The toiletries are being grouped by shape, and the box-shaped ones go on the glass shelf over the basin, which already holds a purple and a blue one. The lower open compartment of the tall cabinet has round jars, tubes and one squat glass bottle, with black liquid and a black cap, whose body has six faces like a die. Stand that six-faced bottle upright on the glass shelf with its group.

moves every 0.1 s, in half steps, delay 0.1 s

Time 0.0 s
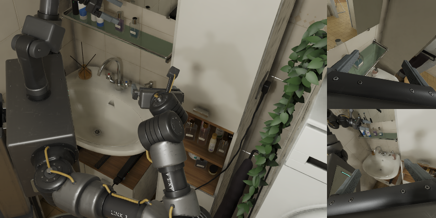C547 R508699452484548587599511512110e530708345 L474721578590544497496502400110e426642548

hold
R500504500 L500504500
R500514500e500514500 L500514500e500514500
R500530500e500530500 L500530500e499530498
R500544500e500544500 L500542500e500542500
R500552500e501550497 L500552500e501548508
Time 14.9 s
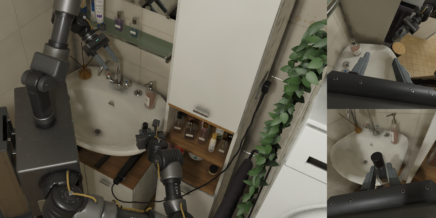C547 R501810508474550583596500529027e535793394 L466776561563561452442495418058e433681561

R449408555498484496500 L523500462492532490500e500516522
R455408553499486498500 L532492461494534492500e492504507
R459404553500488500500 L537484459500534494500e505498496
R468402554502490499500 L540476460502534495500e525494481
R477402555503490501500 L543470458503532497500
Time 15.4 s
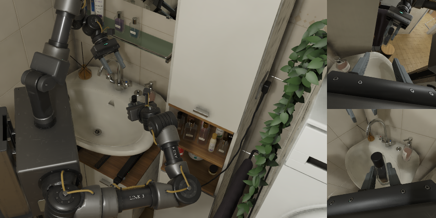C547 R490785523465551578591499541027e536772416 L475773551549555433420497440058e435682561

R489412548503492501500 L544468460503530497500
R499428539503494503500 L538472467503524497500
R501456523 L522482480503516497500
hold
L499498498
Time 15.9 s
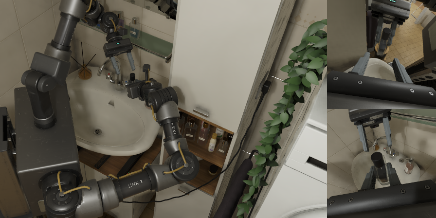C547 R489771532461550577589500545027e534760424 L483768544537556426410500455058e441681556

R499498498
hold
hold
R502500499500498500500 L508510484
L516522465
R501498497500500500500 L523530456501500502500
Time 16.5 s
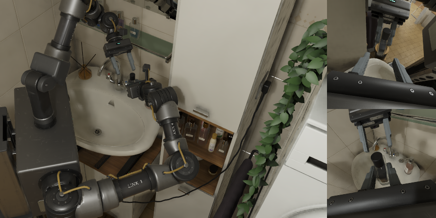C547 R489771532461550577589500545027e534760424 L483769542537556426411500455058e444682555

L523530456
R499498498 L517526463
L512520471
L509516479
L507512484
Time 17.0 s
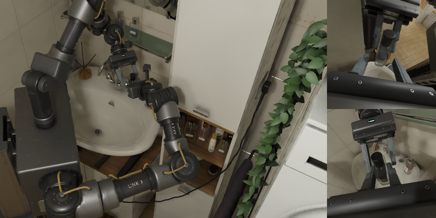C547 R489771531461550577589500545027e534760424 L488776532537556426411500455058e453684551

L504506490
L502502495
hold
L498500501500500500460
L498500501500500500460
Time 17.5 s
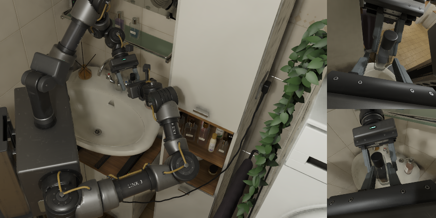C547 R489771531461550577589500545027e534760424 L489777531537557426411500455058e454685551

L500500500500500500460
L499498498500500500460
L499498498500500500466
hold
hold
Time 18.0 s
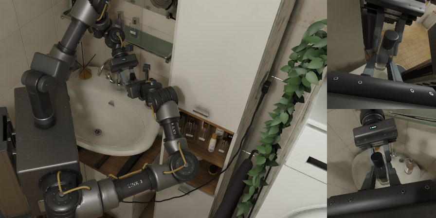C547 R489771531460550577589500546027e534760424 L489777531537557426411500455027e454685551

hold
R500500500500500500528
hold
R500500500
hold
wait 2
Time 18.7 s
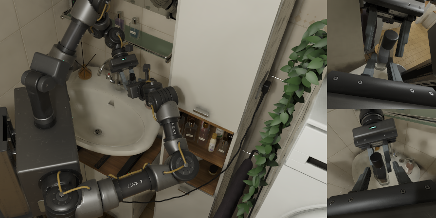C547 R489771531460550577589500546055e534760424 L489777531537557426411500455027e454685551

R504494490
R515480472
R524470453
R531470440
R533478432 L496500512503492503500e486494503
R534486430 L489504541509478507500
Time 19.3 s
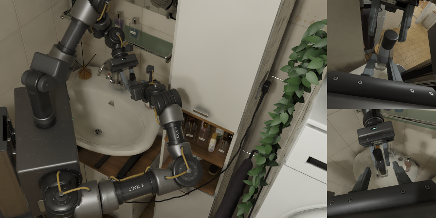C547 R494765521461550577589500545055e538758413 L489778531537557426411500455027e454684551

R533496432 L485502563512462508500
R530500440 L487492568512452508500
R519502457 L496480564509448507500
R509502479 L505466560507446506500
R502500495 L515456552503446503500
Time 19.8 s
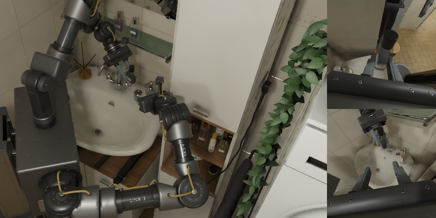C547 R501764507461550577589500545055e541759400 L487775547557566450434499425027e445677545

L522446549503446501500e473468435
L528440542501446497500e480470424
L531434539500446496500e490474411
L530430537500444496500e499480403
L527430539500446496500e504486399
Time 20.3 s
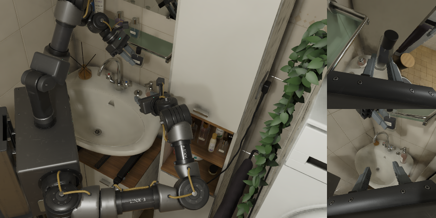C547 R501764507460550577589500546055e541759400 L493761559573566483477500403027e441671525

L517440547500446496500e511496407
L505454559501446497500e520504423
L494472570499446503500e530510440
L484494571498448505500e540516460
L484506556498460505500e536516477
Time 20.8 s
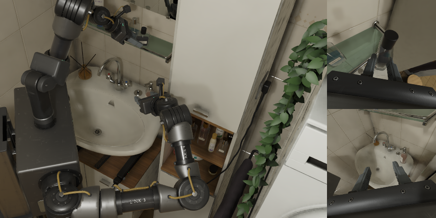C547 R501764507460550577589500546055e541759400 L495749573573565520526500403027e447672507

L492504529499480503500e519510488
R500500500 Le507504495
hold
hold
hold
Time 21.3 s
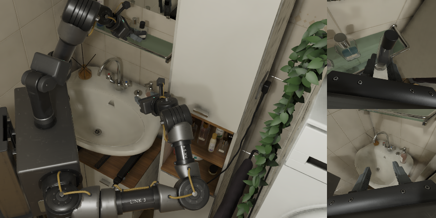C547 R501764507460550577589500546055e541759400 L494750579569567529539500408027e450673506

hold
R499500498
hold
hold
hold
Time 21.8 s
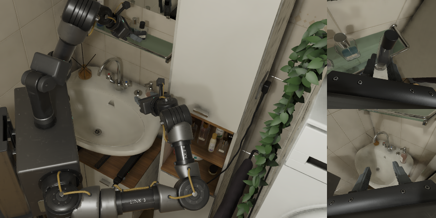C547 R501764507460550577589500546055e541759400 L494750579569567528539500408027e450673506

L512504513503490497500
L527510528505480491500
L538516534506474489500
L540520533506474489500e548526491
L536528531506478489500e537520500
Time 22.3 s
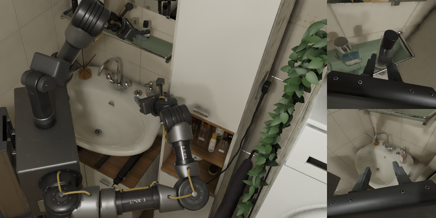C547 R501765507460550577589500545055e541759400 L501753585567561542553500415027e459678504

L528532525509482490500e528518510
L516532517506490493500
L509528511503496497500
L506520504501498497500
L503516501502498499523
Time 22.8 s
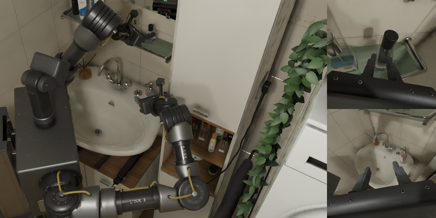C547 R501765507460550577589500546055e541759400 L506761590566556550560500420027e466682508

R499500498 L499508498500500500500
hold
hold
L497498499
L487488490
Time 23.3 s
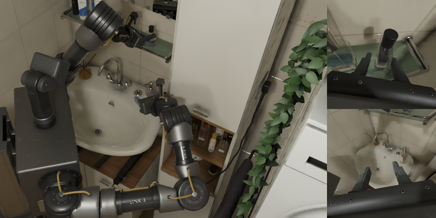C547 R501765507460550577589500546055e541759400 L505761589566556550560500420050e466682508

L471474477
L456462466498504505500
L451456460494510511500
L456458462489516515500e422462478
L464464469489520515500
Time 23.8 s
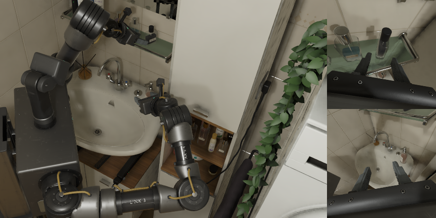C547 R501764506460550577589500546055e541759400 L496753581565562543555500416050e453675501

L470470475489524515500
L476474478491522515500e461486499
L483482485496514510500e484494498
L494492492498506505500e497500499
L501498497
